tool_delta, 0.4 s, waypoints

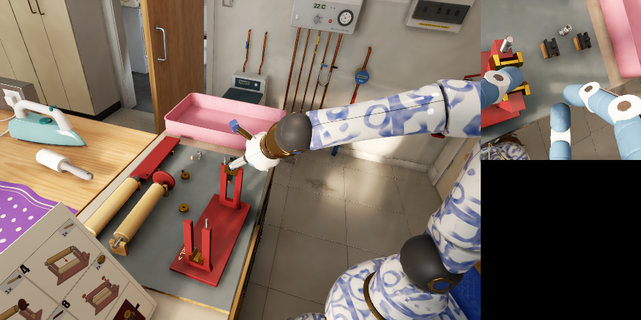R 57 436 589, -25 73 64, 84 -16 51, 29, tips 0 -44 147, 10 6 147, -10 6 147. Base. Camera 621, 5 60 80, 100 -8 0

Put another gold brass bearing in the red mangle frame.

R476491528498499498503t500498498i500500500m500500500 B500500500
